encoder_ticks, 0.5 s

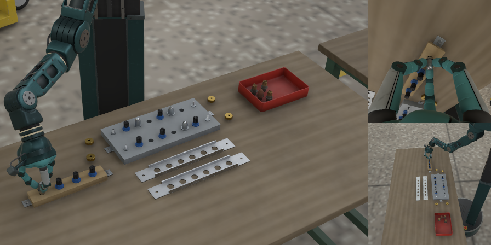R joints 26 35 51 35 -64 117, 578 -181 54, 0 0 -100, -89 -45 0, 13, tips 0 -15 152, 13 7 152, -13 7 153. Torso joints 813. Base. Camera 1784 60 1229, -77 9 -63, 8 100 4
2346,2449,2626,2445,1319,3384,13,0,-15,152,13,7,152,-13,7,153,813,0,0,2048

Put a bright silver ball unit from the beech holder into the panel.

2312,2339,2915,2445,1120,3415,0,0,-8,149,1,1,146,0,1,146,813,0,0,2048
